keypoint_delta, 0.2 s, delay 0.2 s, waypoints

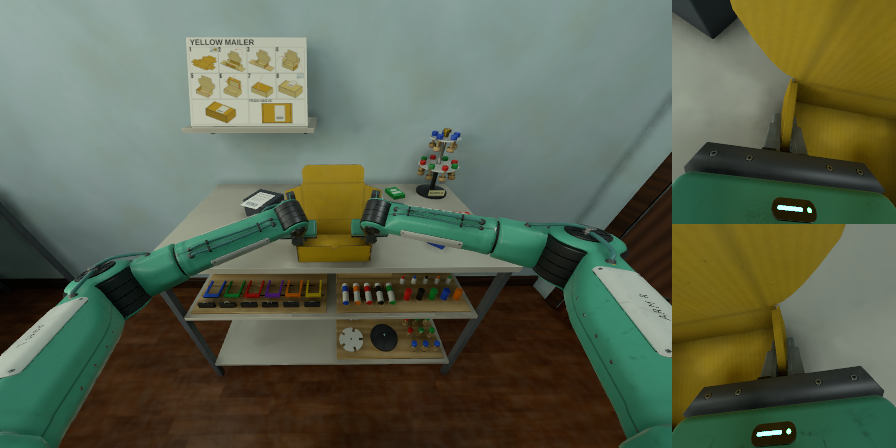R 100 476 605, -1 79 61, 100 0 3, 9. L -115 475 597, -1 79 61, 100 -1 3, 9. Base. Head 0 35. Camera 1300, 0 57 82, 100 0 0

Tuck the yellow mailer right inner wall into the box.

R500501503509501500491501499 L500502501491499501509499501 B499500500 E499500
